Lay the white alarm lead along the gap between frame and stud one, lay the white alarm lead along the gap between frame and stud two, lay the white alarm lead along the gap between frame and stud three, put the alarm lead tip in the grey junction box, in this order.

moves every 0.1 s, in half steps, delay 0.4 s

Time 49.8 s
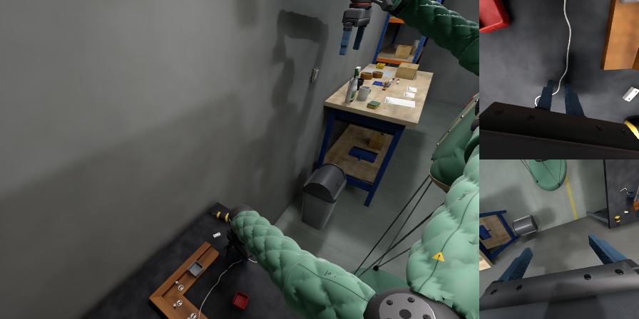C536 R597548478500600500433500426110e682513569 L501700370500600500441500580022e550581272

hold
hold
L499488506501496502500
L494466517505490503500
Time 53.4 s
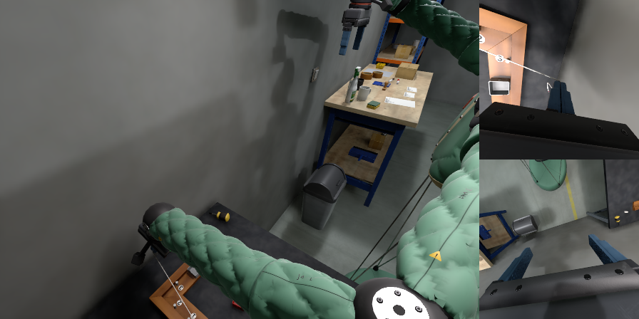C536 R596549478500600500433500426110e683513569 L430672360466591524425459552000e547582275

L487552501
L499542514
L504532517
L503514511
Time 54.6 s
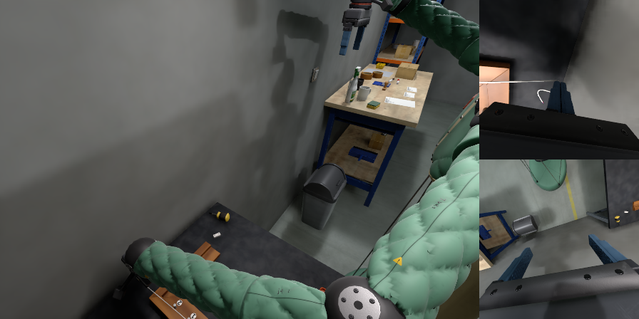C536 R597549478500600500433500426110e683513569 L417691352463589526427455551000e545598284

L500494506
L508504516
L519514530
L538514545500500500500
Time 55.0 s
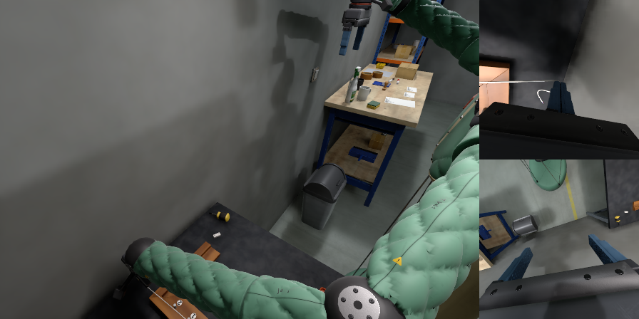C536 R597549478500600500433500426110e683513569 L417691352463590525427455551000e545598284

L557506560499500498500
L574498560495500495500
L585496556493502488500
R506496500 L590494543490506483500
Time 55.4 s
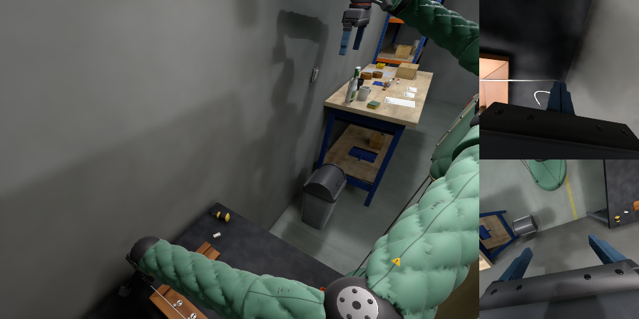C536 R597549478500600500433500426110e683513569 L420694355463590525426456551000e545599285

L595492532486510480500
L587486515484516480500
L580480503483522479500
L570476493482526481500
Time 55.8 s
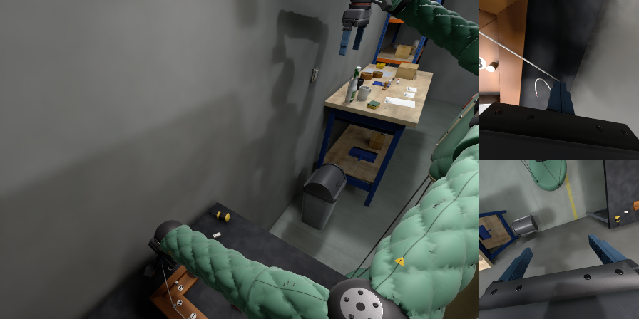C536 R597549478500600500433500426110e683513569 L435695367470593521424463554000e546597283

L562478483485532484500
L554482474486534488500
L549486469488534491500
L544490466490536491500
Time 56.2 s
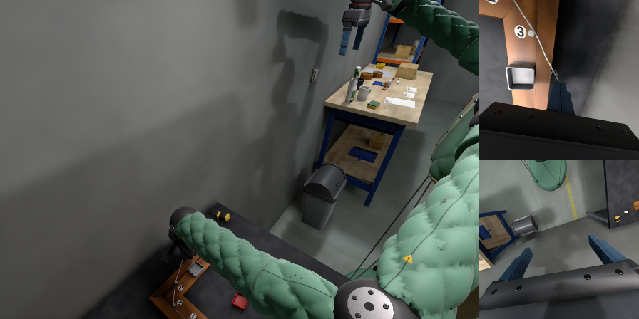C536 R597549478500600500433500426110e683513569 L453692370486598513428481567000e546592280

L539494460491536494500
L535500459493536496500
L530504456492536498500
L523516456494536499500
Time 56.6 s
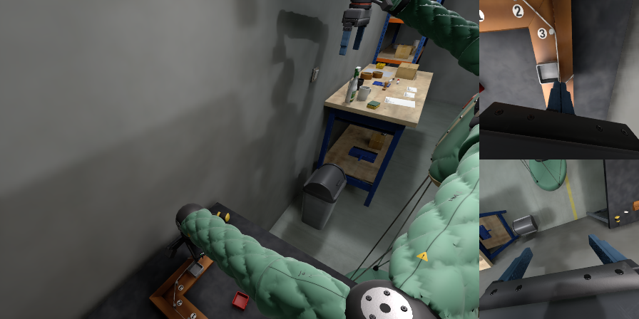C536 R597549478500600500433500426110e683513569 L463689364496600505447493585000e547586277

L515528458499534498500
L506538467500528498500
L496538483500518500500
L495524495500510500500
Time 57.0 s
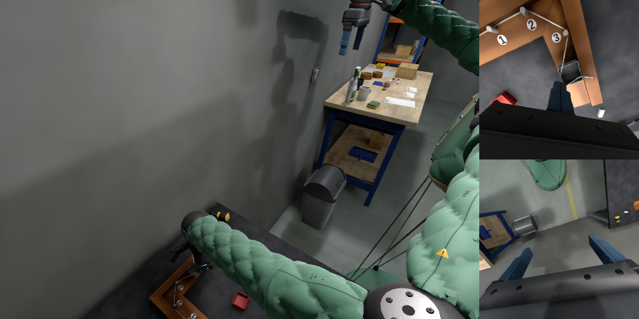C536 R597549478500600500433500426110e683513569 L470691355499600500472500596000e549579272

L500506498
L502498499500500502500
hold
hold
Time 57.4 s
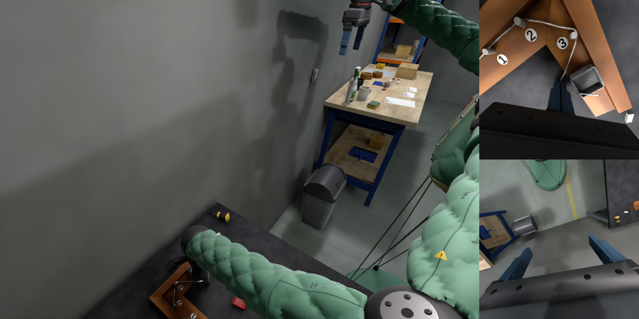C536 R597549478500600500433500426110e683513569 L470699349500600500491500600000e550580272

L502498499
hold
hold
hold
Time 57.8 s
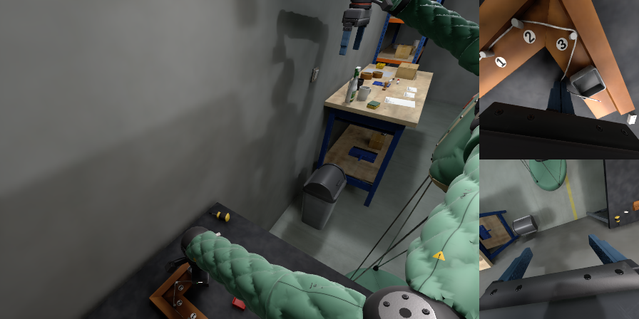C536 R597549478500600500433500426110e683513569 L470699349500600500491500600000e550581272

hold
hold
hold
L502498499500500500510
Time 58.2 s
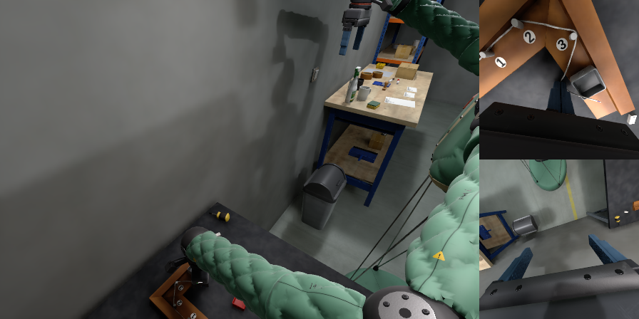C536 R597549478500600500433500426110e682513569 L470699349500600500491500600000e550581272

hold
hold
hold
L516498502
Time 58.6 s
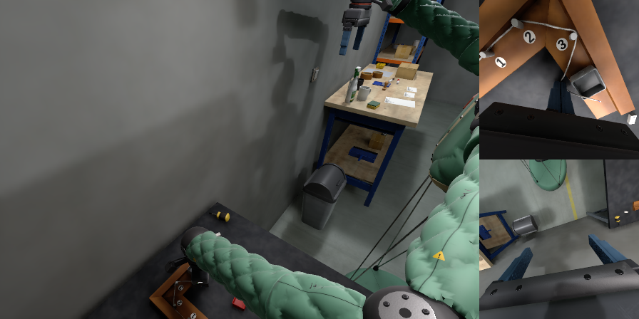C536 R597549478500600500433500426110e682513569 L470699349500600500491500600000e550581272

L537498507500498500500
L559498511
L577498513500498500500
L589502514
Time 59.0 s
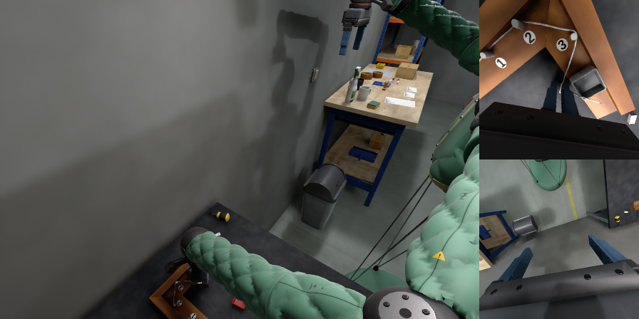C536 R597549478500600500433500426110e682513569 L470700349500600500492500600010e550581272

L597508516500498494500
L589506514
L546498505
hold
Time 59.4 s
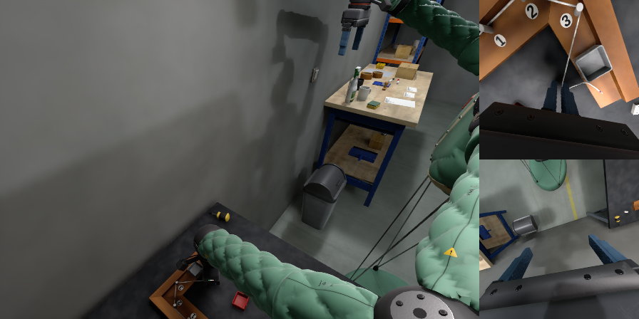C536 R596549478501600500433500426110e683513569 L478698350496600500490500599010e551575270

hold
hold
hold
L495476503500490502504
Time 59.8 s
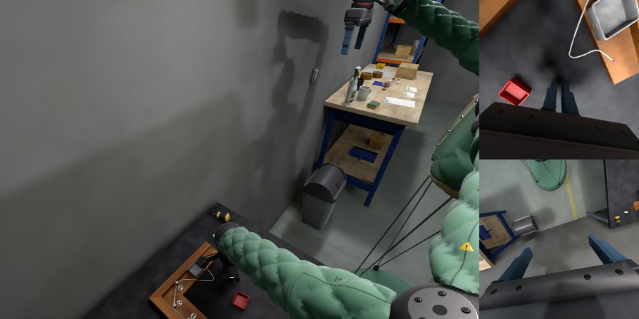C536 R598548479500600500433500426110e684513570 L492699352499600500489500599010e552571268

L492456506500478500503
L487450511500462500500
L482456514500450500500
L478468515500446500500
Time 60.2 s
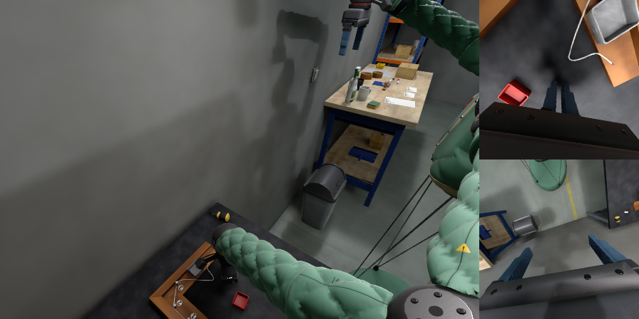C536 R596549478500600500433500426110e682513569 L490700352500600500488500599010e552572268

L474474514500444500500
L474478514500444500500
L475482517500444500503
L475484517500444502500
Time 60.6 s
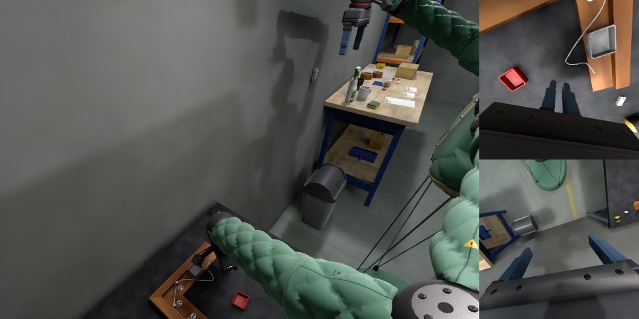C536 R597548478500600500433500426110e683513569 L486690355500600500458500591013e552569268

L475486517500444502500e486534521
L475494518500444500500e485542525
L472500520500448500500
L478504515500458500500
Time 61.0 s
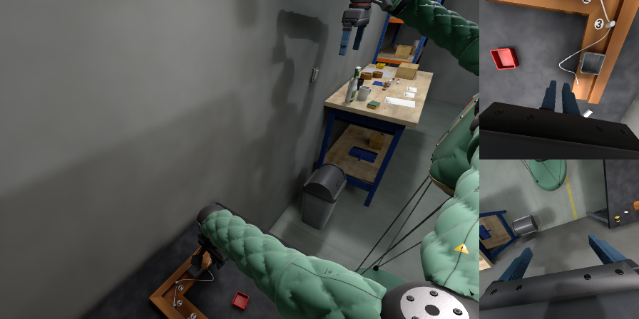C536 R596549478500600500433500426110e682513569 L480687358500600500424500565013e551573269

L485500511500470502500
L493498504500484502500
hold
hold
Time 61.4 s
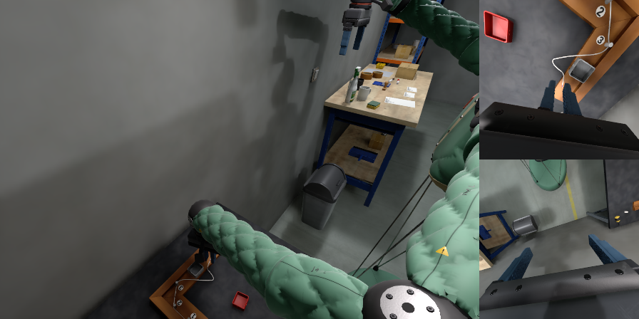C536 R597549478500600500433500426110e683513569 L474687362500600500404501529016e549578273

hold
L504510499
L504526499
L502534500
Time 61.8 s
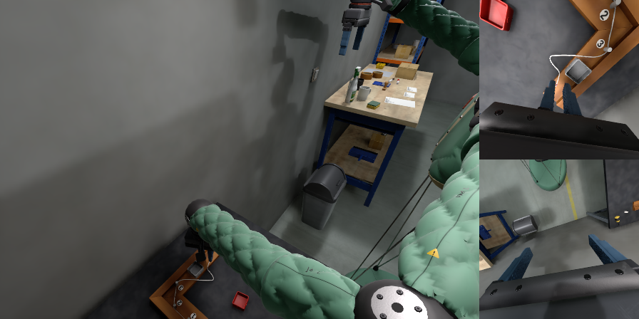C536 R597549478500600500433500426110e682513569 L472687363500600500402500519016e548581274

L502532500
L504526501
L504520499
L504510499
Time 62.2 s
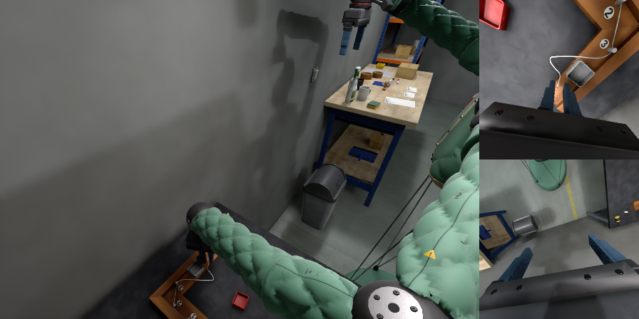C536 R597549478500600500433500426110e683513569 L472691363500600500402500519016e548583275

hold
L502502499500502500500
hold
hold
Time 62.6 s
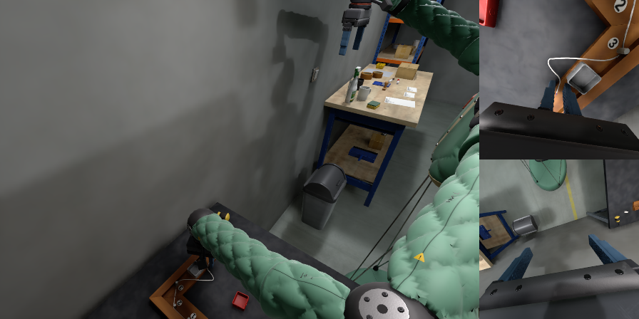C536 R597549478500600500433500426110e682513569 L472697363500600500402500519016e548587276

L502502499500500500484
hold
hold
L500498500500500500506
hold
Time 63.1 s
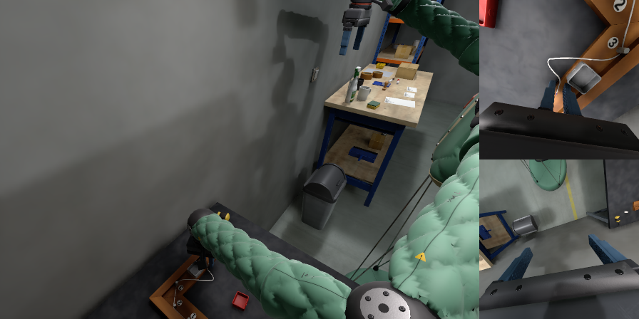C536 R597549478500600500433500426110e682513569 L472697363500600500402500520016e548587277

hold
hold
hold
L504496501500500500495
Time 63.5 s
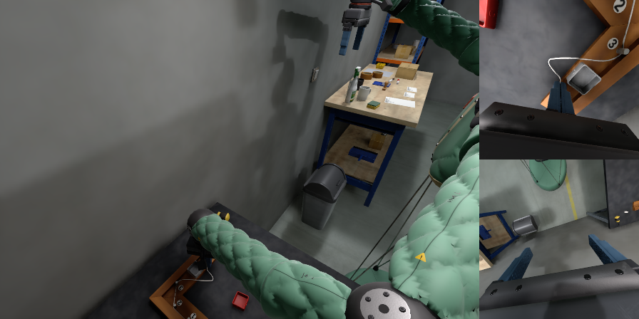C536 R596549478500600500433500426110e682513569 L472697363500600500402500520000e548587277

hold
L504494501
L504484499500504502500
L507474496497510503500
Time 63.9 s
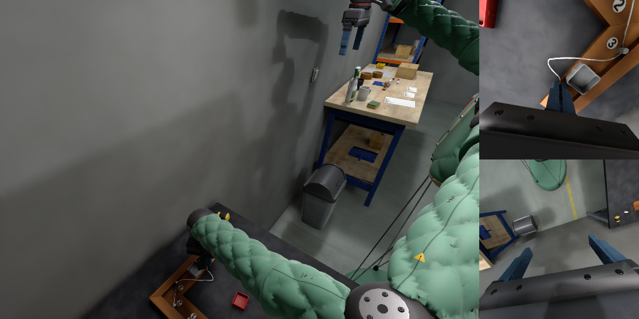C536 R597549478500600500433500426110e682513569 L472697363500600500402500519003e548587277

L514476495491518502500
L518484494489524503500
L519490497488526505500
L520492495486528507500
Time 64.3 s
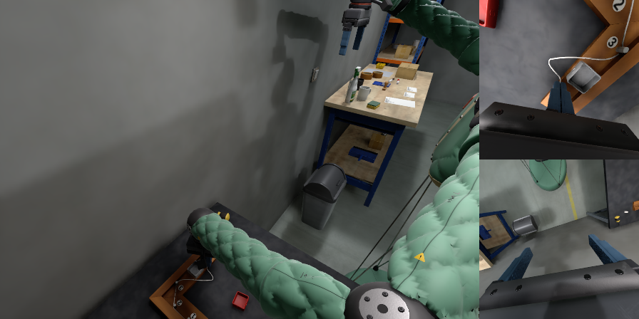C536 R596549478500600500433500426110e683513569 L472696363500600500402500521000e548586276

L520494495486528507500
L518494492486526507500
L516494494490522506500
L513496497493516504500
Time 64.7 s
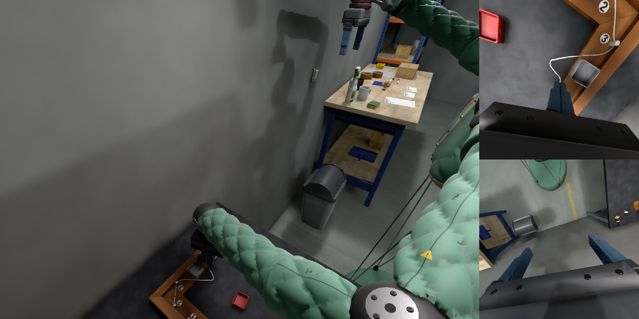C536 R597548478500600500433500426110e683513569 L475693362497600493407500536000e548584275

hold
hold
hold
hold
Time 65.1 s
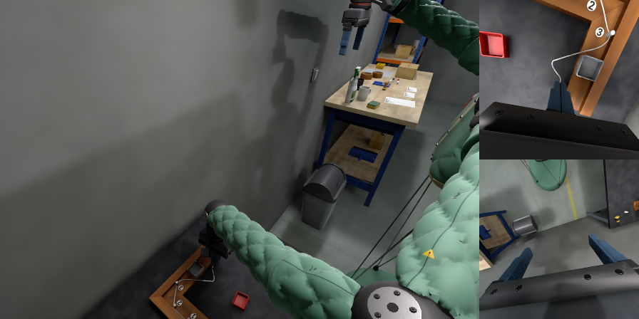C536 R597549478500600500433500426110e682513569 L478692361489598484416500554000e548582274

hold
hold
hold
hold
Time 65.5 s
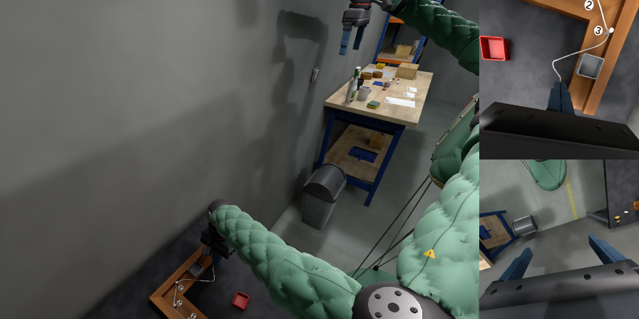C536 R597549478500600500433500426110e682513569 L479692361488598483418500557000e548582274

L507496496495510505500
L510498492489520510500
L516498487486530513500
L519500482483538518500
L521500481480544522500
L521500481482546524500
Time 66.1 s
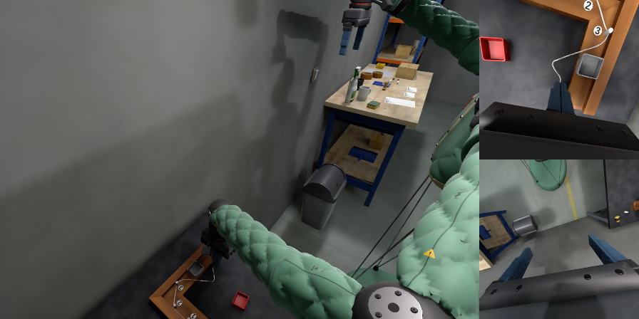C536 R597549478500600500433500426110e682513569 L479692360486597482419500559000e548582274

L519498482485546525500
L521500481487546528500
L521500481488544530500
L520498484489540534500
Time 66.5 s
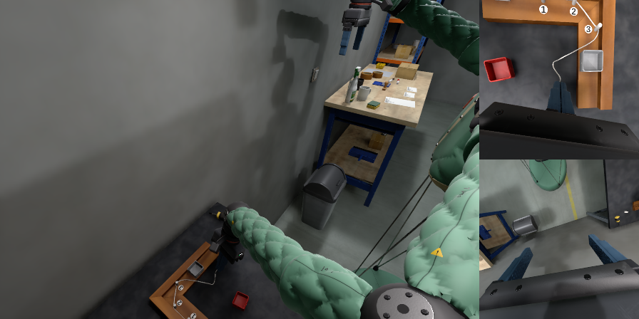C536 R597549478500600500433500426110e682513569 L482693357468592476439499579000e550579272

L515490489490530541500
L513484497490518549500
L507476506491508553500
L501470511490500555500
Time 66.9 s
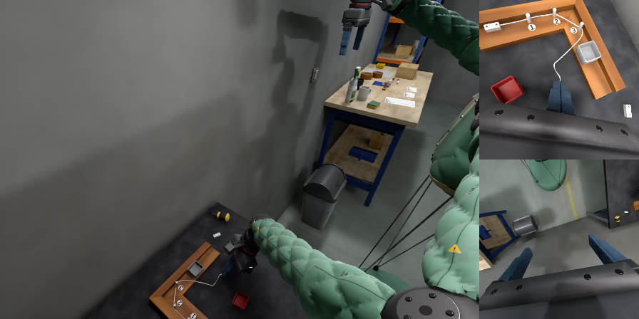C536 R597549478500600500433500426110e682513569 L486694353443580482470499595000e552572268

L492464516492488549500
L480462522492476539500
L468472521495462521500
L460488519499450504500
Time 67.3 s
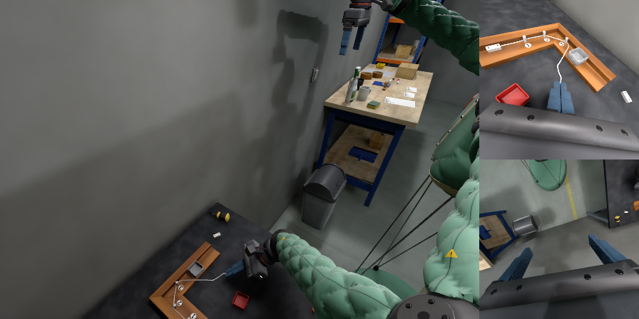C536 R597548478500600500433500426110e682513569 L489691352417554488486500599000e553576267

L447494516504446493500
L438498509507446487500
L430498499512450484500e478556563
L430500493514454485500
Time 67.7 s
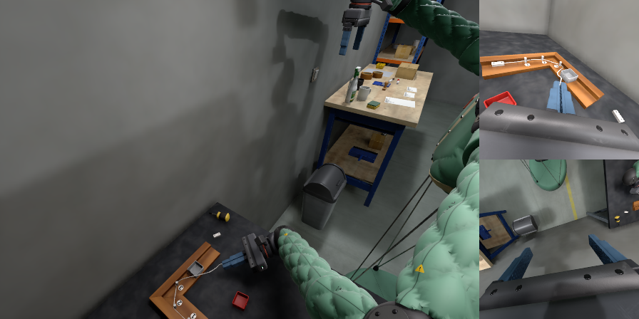C536 R597549478500600500433500426110e682513569 L484685356409529471469500595001e552592273

L442502492513466489500
L463512493510480492500
L483518496505492495500
L496522499
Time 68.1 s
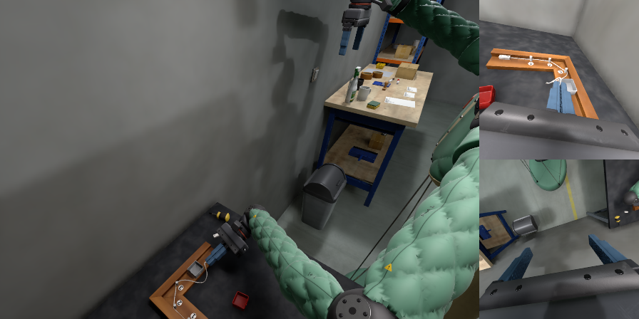C536 R596549478500600500433500426110e682513569 L470685358430538440435500576001e549607285

L502514500
L502502500500500502500
L502496500
L502496500500500500500
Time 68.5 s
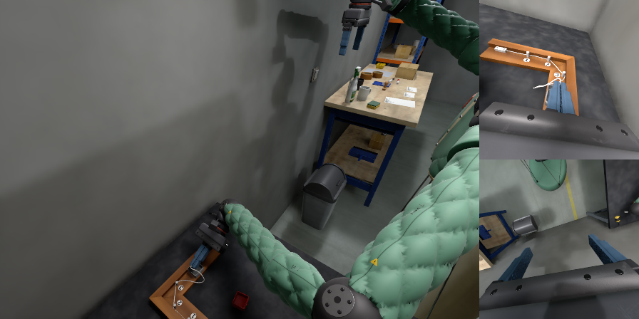C536 R596549478500600500433500426110e682513569 L461688356444547431422500563001e547612291

L502496500500500500510
L504496499500500500508
L504494499
hold
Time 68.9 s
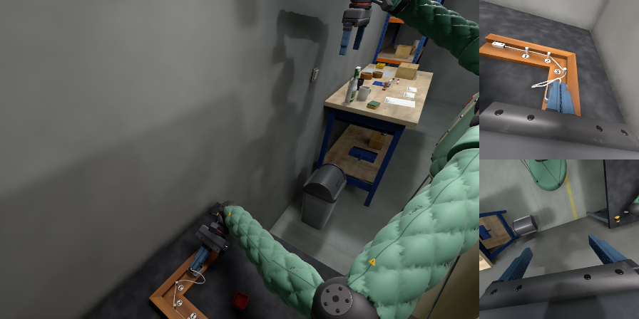C536 R597549478500600500433500426110e682513569 L460691356444547431422499563001e547614292

L504494501
L510488509
L516480516
L519470521502500499500
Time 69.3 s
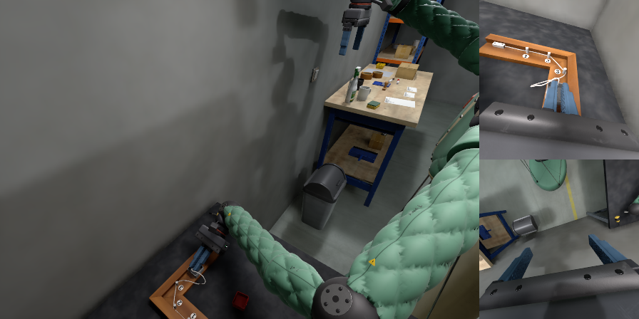C536 R597549478500600500433500426110e682513569 L460691356444547431422500563009e547613292

L521460524503500497510
L524446527505500495500
L528436530510500492534
L528428530515498489500
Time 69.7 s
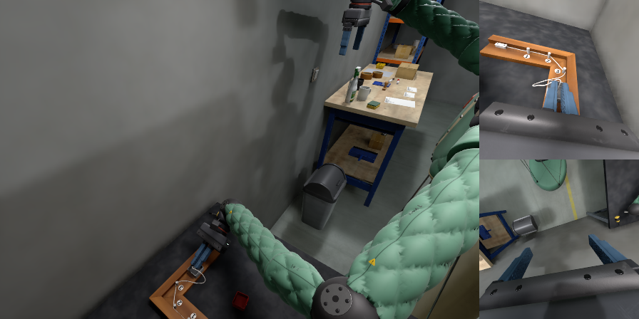C536 R597549478500600500433500426110e682513569 L462689358444547431422500563009e547613292

L524428527518500486520
L520440519515500489500
L515458514510500492500
L509478506
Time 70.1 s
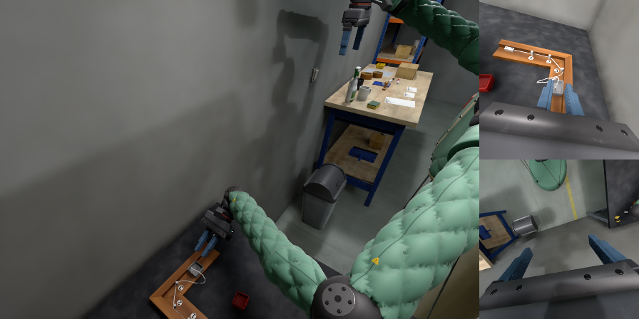C536 R597549478500600500433500426110e682513569 L467678364446552434422500563033e546609290

hold
L502498500
hold
hold
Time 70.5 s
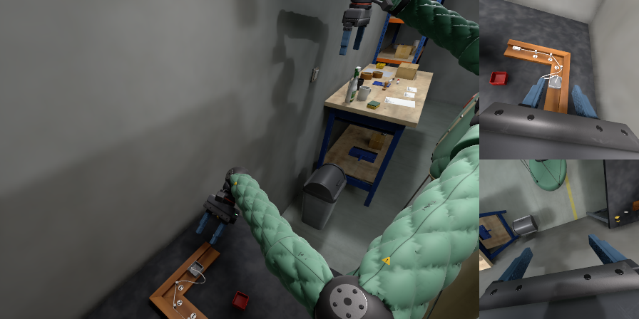C536 R597548478500600500433500426110e682513569 L471666369451564440422499563053e545603287

hold
hold
hold
hold
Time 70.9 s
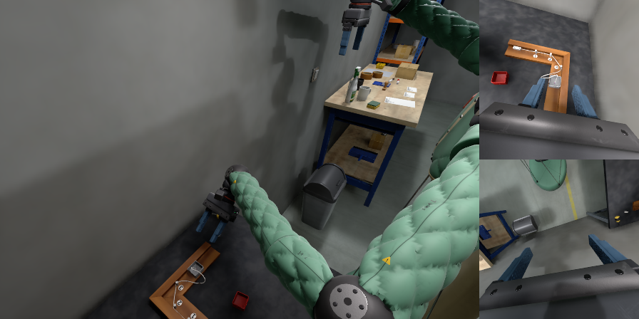C536 R596549478500600500433500426110e682513569 L471666369451564441422499563053e545603287

hold
hold
hold
hold
